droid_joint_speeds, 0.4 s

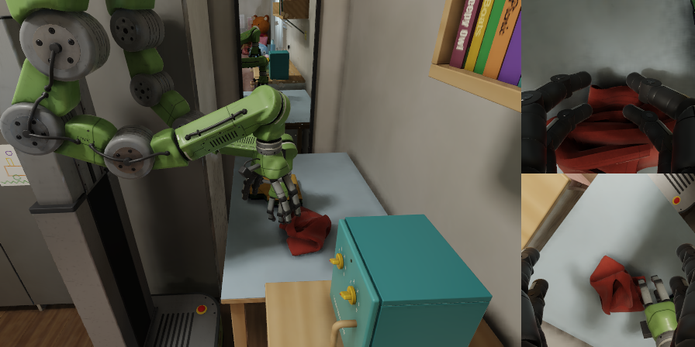R joints -7 -33 85 59 124 143 -2, 440 -151 1000, 1 0 -100, -69 73 0, 126, tips 18 -74 147, 18 74 147, -18 74 147, -18 -74 147. L joints -19 4 28 57 145 108 44, 492 56 807, 0 0 -100, 50 86 0, 33, tips 18 25 147, 18 -24 146, -18 -24 146, -18 24 146. Torso joints 807. Base. Camera 401 -803 1444, 2 88 -48, 100 -4 -2

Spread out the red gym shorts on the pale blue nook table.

[0.00, 0.00, 0.00, 0.00, 0.00, 0.00, 0.00, 0.00, 0.000, 0.000, 0.000, 0.000, 0.000, 0.000, 0.000, 0.000, 0.000, 0.000, 0.000, 0.000, 0.00, 0.02, -0.01, -0.02, 0.01, -0.01, -0.02, 0.74, 0.000, 0.000, 0.000, 0.000, 0.000, 0.000, 0.000, 0.000, 0.000, 0.000, 0.000, 0.000, 0.000, 0.000, 0.000, 0.000]
